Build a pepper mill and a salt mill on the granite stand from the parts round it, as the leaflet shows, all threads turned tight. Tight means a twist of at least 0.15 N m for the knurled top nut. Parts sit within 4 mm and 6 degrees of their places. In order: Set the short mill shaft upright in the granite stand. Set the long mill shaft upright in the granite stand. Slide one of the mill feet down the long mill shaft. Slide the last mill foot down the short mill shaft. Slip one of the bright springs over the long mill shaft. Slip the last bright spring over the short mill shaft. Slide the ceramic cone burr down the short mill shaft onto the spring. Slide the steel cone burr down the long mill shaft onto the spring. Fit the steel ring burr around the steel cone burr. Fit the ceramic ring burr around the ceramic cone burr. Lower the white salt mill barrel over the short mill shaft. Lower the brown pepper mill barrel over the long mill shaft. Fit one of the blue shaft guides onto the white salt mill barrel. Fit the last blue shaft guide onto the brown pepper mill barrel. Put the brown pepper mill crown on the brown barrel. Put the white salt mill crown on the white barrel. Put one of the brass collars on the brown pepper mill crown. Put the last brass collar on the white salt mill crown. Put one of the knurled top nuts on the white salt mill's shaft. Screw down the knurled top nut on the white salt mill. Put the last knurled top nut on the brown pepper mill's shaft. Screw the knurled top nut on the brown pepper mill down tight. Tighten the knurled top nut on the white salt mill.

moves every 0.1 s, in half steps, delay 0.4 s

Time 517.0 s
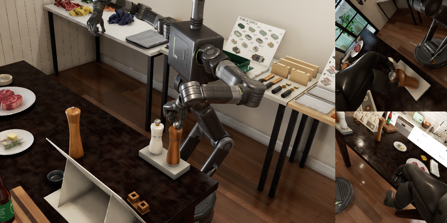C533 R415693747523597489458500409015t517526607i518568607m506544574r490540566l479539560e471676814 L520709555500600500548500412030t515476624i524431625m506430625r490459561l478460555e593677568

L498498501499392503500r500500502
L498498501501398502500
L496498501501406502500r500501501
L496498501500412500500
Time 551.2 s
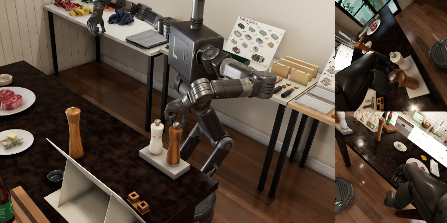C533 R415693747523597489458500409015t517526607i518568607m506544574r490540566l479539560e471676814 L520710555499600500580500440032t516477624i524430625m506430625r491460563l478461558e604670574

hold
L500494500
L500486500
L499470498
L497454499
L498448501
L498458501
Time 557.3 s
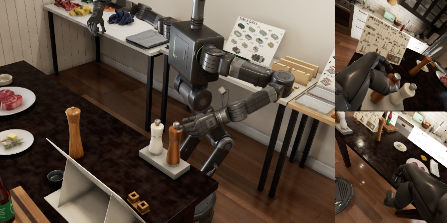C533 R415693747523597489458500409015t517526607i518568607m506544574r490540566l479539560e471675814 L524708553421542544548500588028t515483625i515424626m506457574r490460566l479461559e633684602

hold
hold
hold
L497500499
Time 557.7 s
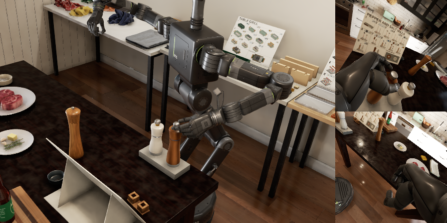C533 R415693747523597489458500409015t517526607i518568607m506544574r490540566l479539560e471676814 L521710554421542544548500588028t515483625i515424626m506457574r490460566l479461559e632684601

hold
L497500499
hold
L497500497
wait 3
L497500503
Lt500497500i500503500
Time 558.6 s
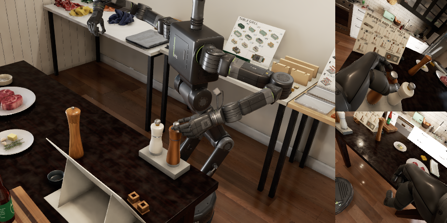C533 R415693747523597489458500409015t517526607i518568607m506544574r490540566l479539560e471676814 L521710554421542544548500588028t515483625i515424626m506457574r490460566l479461559e632684601

Lt500494500i500505500
Li500505500
Lt500495500i500505500
Lt500496500i500506500
Lt500496500i500506500
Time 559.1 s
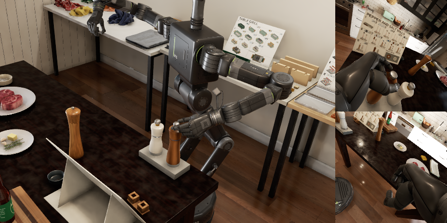C533 R415693747523597489458500409015t517526607i518568607m506544574r490540566l479539560e471676814 L521710555421542544548500588026t515482625i515425626m506457574r490460566l479461559e632683601

Lt500495500i500506500
Lt500495500i500506500
Lt500495500i500506500
Lt500494498i500508498
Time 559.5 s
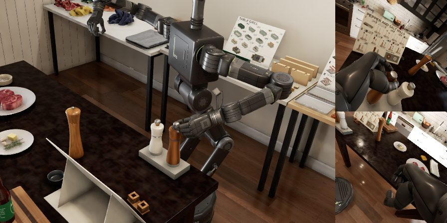C533 R415693747523597489458500409015t517526607i518568607m506544574r490540566l479539560e471676814 L521710555421542544548500588016t515475625i516432626m506457574r490460566l479461559e632683601

Lt501480493i503520492m500500497r500500498l500500498
Lt503468487i506531485r500500497
Lt505464484i507534483m500500497r500500497l500500497
Lt505464484i507534483m500500497r500500497
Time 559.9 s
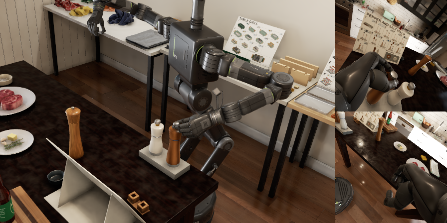C533 R415693747523597489458500409015t517526607i518568607m506544574r490540566l479539560e471676814 L521710555421542544548500588010t515472625i515436626m506457574r490460566l479461559e632683601

Lm500500497r500500497l501499498
Lm500500497r500500497l501499498
Lm500500497r500500497l500499498
hold
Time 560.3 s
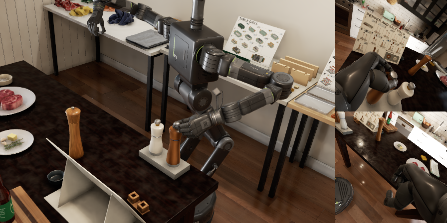C533 R415693747523597489458500409015t517526607i518568607m506544574r490540566l479539560e471676814 L521710555421542544548500588008t515470624i515438625m506457571r490460563l479460556e632683601

L497500499500508500500m500500497r500499497l500500498
L495500498500524500500
L494498496500528500500m500500497l500499498
L496498495500518500500
Lm500499498r500499499l500499499
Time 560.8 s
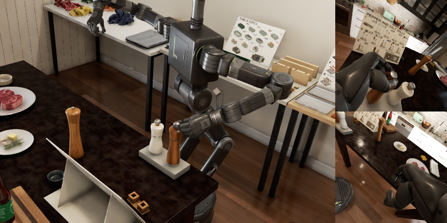C533 R415693747523597489458500409015t517526607i518568607m506544574r490540566l479539560e471676814 L521710555421542544548500587008t515470624i515438625m506456567r490460559l479459554e632684601

hold
hold
Lt503464484r499498499
hold
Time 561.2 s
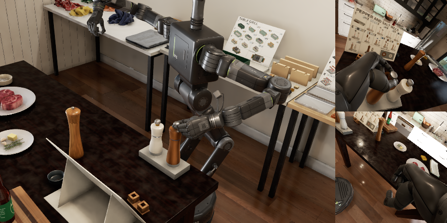C533 R415693747523597489458500409015t517526607i518568607m506544574r490540566l479539560e471676814 L520711554428542555560500580008t516471624i515438625m506456564r490459557l478458552e629688597

L498496501
hold
hold
L496498499500518500500
L495496498500530500500
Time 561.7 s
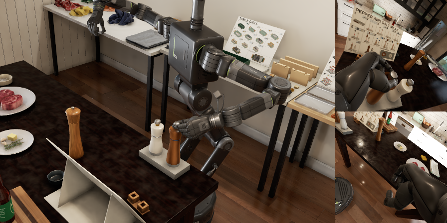C533 R415693747523597489458500409015t517526607i518568607m506544574r490540566l479539560e471676814 L521710555428542555560500580009t515471624i515438625m506455563r490457556l478458551e629687598

L495496498500526500500
hold
hold
hold
hold
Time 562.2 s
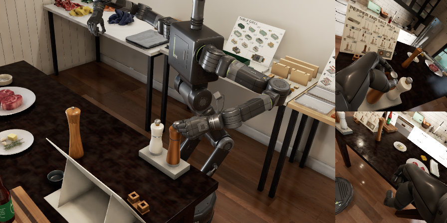C533 R415693747523597489458500409015t517526607i518568607m506544574r490540566l479539560e471676814 L520710555433542561568500573009t515471624i515438625m506455563r490457556l478458551e627689594

hold
L495498498500518500500
L492498496500532500500
L492498496500528500500
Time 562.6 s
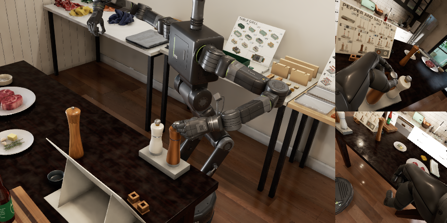C533 R415693747523597489458500409015t517526607i518568607m506544574r490540566l479539560e471676814 L520710555436542564571500571009t515471624i515438625m506455563r490457556l478458551e626689593

hold
hold
hold
hold
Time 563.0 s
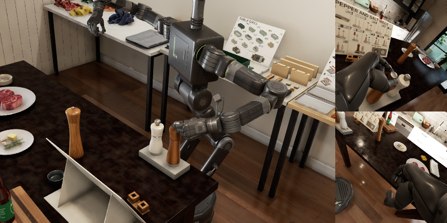C533 R415693747523597489458500409015t517526607i518568607m506544574r490540566l479539560e471676814 L520710555443542570578500563009t515471624i515438625m506455563r490457556l478458551e622689589

hold
L496498499500518500500
L494496500500530500500
L493496498500526500500
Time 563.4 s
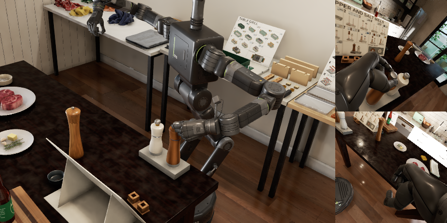C533 R415693747523597489458500409015t517526607i518568607m506544574r490540566l479539560e471676814 L520710554446542573581500559009t516471624i515439625m506455563r490457556l478458551e621689587

hold
hold
hold
hold
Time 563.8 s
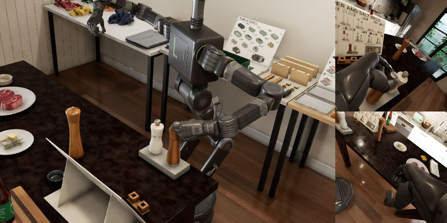C533 R415693747523597489458500409015t517526607i518568607m506544574r490540566l479539560e471676814 L520710555454542578586500551009t516471624i515439625m506455563r490457556l478458551e617688584

hold
hold
L499496503
hold
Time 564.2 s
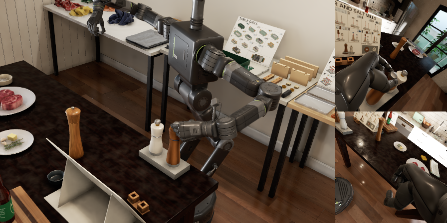C533 R415693747523597489458500409015t517526607i518568607m506544574r490540566l479539560e471676814 L520710554457542580588500547009t516471624i515439625m506455563r490457556l478458551e615687582

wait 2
Lt501481494i503518494
Lt501500500i500501500
Lt500501500i500499500
Lt500501500i500499500
L499500503499502498500t500501500i500499500
L498500501t500502500i500498500
Lt500507499i500492499m500501504r500502504l501502502
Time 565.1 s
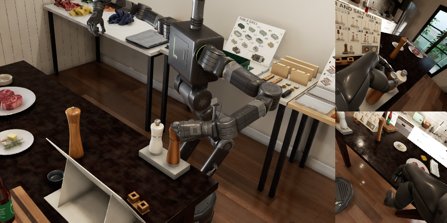C533 R415693747523597489458500409015t517526607i518568607m506544574r490540566l479539560e471676814 L520710555457542580588500547012t515473625i515437626m506455563r490457556l478458551e616687582

Lt500509499i500487499r500501504l500501503
Li500491500m500501507r500502507l501502505
Lt500503500i500497500m500500506l500501504
Lm500500506r500500503
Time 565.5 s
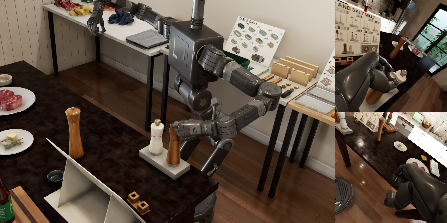C533 R415693747523597489458500409015t517526607i518568607m506544574r490540566l479539560e471676814 L520710555458543580589500546017t515476625i515433625m506456564r490458557l478459552e615687582

Lr500500502l500500502
Lm500500502r500500502
Lm500500501l501500502
Lr500500502
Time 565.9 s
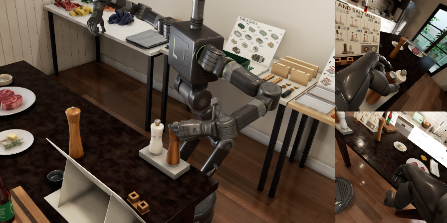C533 R415693747523597489458500409015t517526607i518568607m506544574r490540566l479539560e471676814 L520710555458543580589500547027t515482624i515425625m506457572r490459563l478461557e615687582

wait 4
L497500499
hold
hold
hold
Rt500500501i499501503
Rt501494508i498509511
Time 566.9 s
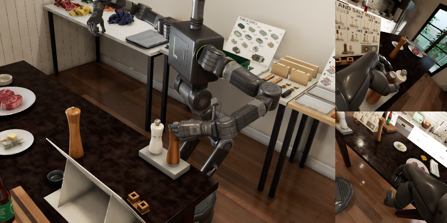C533 R415693747523597489458500409015t517526607i518568607m506544574r490540566l479539560e471676814 L520710555458543580589500547027t515482624i515425625m506457574r490459566l479461559e615687582

Rt502483516i497522517
Rt498471515i498529512
Rt497472508i500523505
Rt498481501
Rt499492499
Rt499496499i500503499
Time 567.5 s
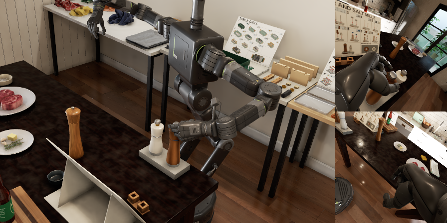C533 R415693747523597489458500409044t518508623i514591625m506544574r490540566l479539560e471676814 L520710555458543580589500547027t515482624i515425625m506457574r490459566l479461559e615687582

Ri500503499
R499500496t500505501i500492501 L501498496
R502502489499500498500t500511501i500485501 L503492490
R510504473499500496500t500514501i500485501 L508484480
R518504455496502495500t500512500i500488500 L516474467
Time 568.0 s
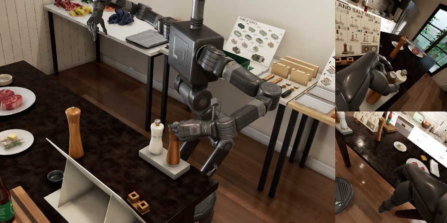C533 R415693747523597489458500409070t515489623i515604624m506544574r490540566l479539560e471676814 L520710555458543580589500547027t515482624i515425625m506457574r490459566l479461559e615687582

R526506436495502491500t500511500i500487500 L528466459
R533510419494502487500t500512500i500489500 L538462457497498497500
R539514406493502486500t500511500i500495500 L550460461492492494500
R542514401493502486500t500501500i500498500 L561458468487488492500
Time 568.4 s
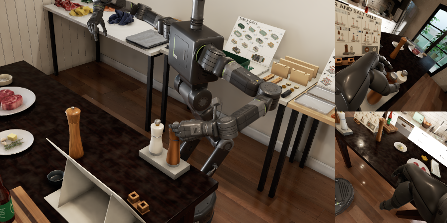C533 R417694743524596489458500409050t515501625i515589625m506544574r490540566l479539560e470676814 L521708552458543580588500547027t515482624i515425625m506457574r490459566l479461559e614686581

R545512398493502486500t500504499i500493499m500500498r500500498l500500498 L572456475483484489500
R545512398491502486500t500501500i500499500m500500501r499500500l501500500 L579452477481484488500
R543514398491504486500t500499500i500500501m500500501e460504465 L577454477483484487500
R543514398491504486500t500502500i500503500r500500501l500500501e458506458 L567460479485486488500
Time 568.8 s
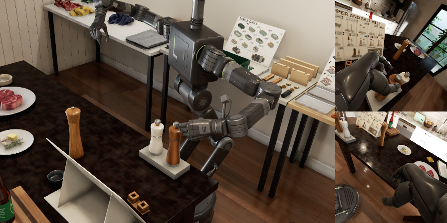C533 R423696729531594485457500410032t515514625i515577625m506544574r490540566l479539560e467677811 L529702544457545578587499549027t515482624i515425625m506457574r490459566l479461559e614686581

R542514396491504486500i500501500e456508454 L549470483489490491500
R544516396493502486500e454510446 L531480487492494494500e503504503
R542514396493502486500t500501500e454508440 L514486493495496498500e503502501
R542514396491502486500e454512434 L504492499e500506500
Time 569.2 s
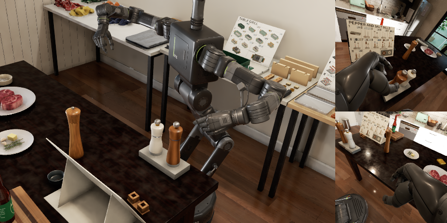C533 R433698707540589480456499410029t515515624i515575625m506544574r490540566l479539559e459679805 L544693539453558566581499559027t515482624i515425625m506457574r490459566l479461559e620686587

R543514398491504486500e457512430
R544514400491504486500e459512425 L497498503
R545514398490504484500e462514420
R543514398491504486500e465516413
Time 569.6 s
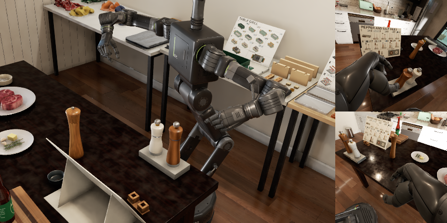C533 R443701686548584475454500411028t515517624i515576625m506544574r490540566l478539560e449680794 L552689535451564560577500563027t515482624i515425625m506457574r490459566l479461559e622686588

R545514398493504486500e468516409
R543516398493504486500e474516407
R543514398491504486500e480516405
R543514398491502486500e486520405
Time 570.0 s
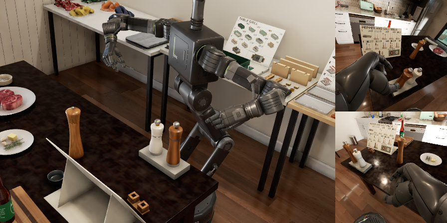C533 R454704662557576468452499412028t515517624i515576625m506544574r490540566l478539560e439684774 L552689535451564560577500563027t515482624i515425625m506457574r490459566l479461559e622686588

R543516398490504484500e493524401
R540514401490504482500e501528404
R540514403490504482500e506532409
R540512408492504488500e512528407
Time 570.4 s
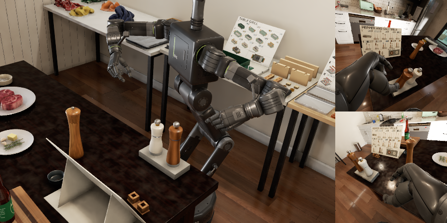C533 R463707641563568464450500413028t515517624i515576625m506544574r490540566l478539560e434687755 L552689535451564560577500563027t515482624i515425625m506457574r490459566l479461559e622686588

R539514410493504492500e517520407
R535510412494504494500
R534512414495504493500
R534512416495504491500
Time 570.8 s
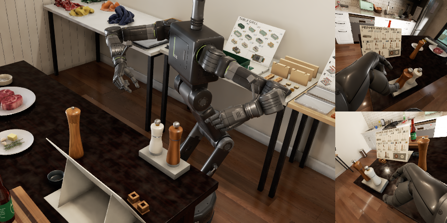C533 R472709622570559459449500414028t515517624i515576625m506544574r490540566l478539560e435691740 L552689535451564560577500563027t515482624i515425625m506457574r490459566l479461559e622686588

R534512416494504489500
R533512419492504490500e540520420
R534512420493504492500e541506422
R535514424493502492500e540494427
